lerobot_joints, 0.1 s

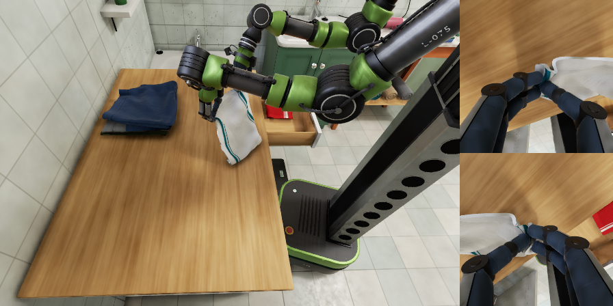R joints -14 9 92 34 -78 121, 538 -46 1016, 3 1 -100, -31 -95 -1, 0, tips 0 -17 144, 12 -2 145, -12 -1 144. L joints 0 22 75 39 -103 83, 591 152 1017, 2 1 -100, -23 -97 -1, 0, tips 0 13 144, 12 -1 146, -12 -1 146. Torso joints 833. Base. Camera 380 705 1564, 15 -60 -78, -96 -28 3
{"right_j1.pos": -13.9, "right_j2.pos": 9.1, "right_j3.pos": 92.0, "right_j4.pos": 33.9, "right_j5.pos": -77.8, "right_j6.pos": 121.2, "right_grip.pos": 0, "right_thumb_x.pos": 0.0, "right_thumb_y.pos": -16.7, "right_thumb_z.pos": 144.0, "right_index_x.pos": 11.5, "right_index_y.pos": -1.8, "right_index_z.pos": 144.9, "right_middle_x.pos": -11.5, "right_middle_y.pos": -0.6, "right_middle_z.pos": 144.4, "left_j1.pos": -0.2, "left_j2.pos": 21.8, "left_j3.pos": 74.7, "left_j4.pos": 39.5, "left_j5.pos": -102.5, "left_j6.pos": 83.0, "left_grip.pos": 0, "left_thumb_x.pos": 0.0, "left_thumb_y.pos": 12.9, "left_thumb_z.pos": 144.1, "left_index_x.pos": 11.5, "left_index_y.pos": -0.5, "left_index_z.pos": 145.5, "left_middle_x.pos": -11.5, "left_middle_y.pos": -0.6, "left_middle_z.pos": 146.3, "t1.pos": 833.4, "forward.pos": 0.0, "left.pos": 0.0, "turn_left.pos": 0.0}

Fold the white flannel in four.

{"right_j1.pos": -13.6, "right_j2.pos": 8.5, "right_j3.pos": 96.0, "right_j4.pos": 35.1, "right_j5.pos": -81.7, "right_j6.pos": 118.7, "right_grip.pos": 0, "right_thumb_x.pos": 0.0, "right_thumb_y.pos": 3.4, "right_thumb_z.pos": 134.7, "right_index_x.pos": 11.5, "right_index_y.pos": -16.2, "right_index_z.pos": 137.0, "right_middle_x.pos": -11.5, "right_middle_y.pos": -13.1, "right_middle_z.pos": 137.5, "left_j1.pos": 0.0, "left_j2.pos": 18.1, "left_j3.pos": 83.8, "left_j4.pos": 40.2, "left_j5.pos": -103.7, "left_j6.pos": 88.4, "left_grip.pos": 0, "left_thumb_x.pos": 0.0, "left_thumb_y.pos": -8.1, "left_thumb_z.pos": 133.4, "left_index_x.pos": 11.5, "left_index_y.pos": 14.6, "left_index_z.pos": 137.1, "left_middle_x.pos": -11.5, "left_middle_y.pos": 17.3, "left_middle_z.pos": 136.5, "t1.pos": 833.4, "forward.pos": -0.2, "left.pos": -0.1, "turn_left.pos": 0.0}
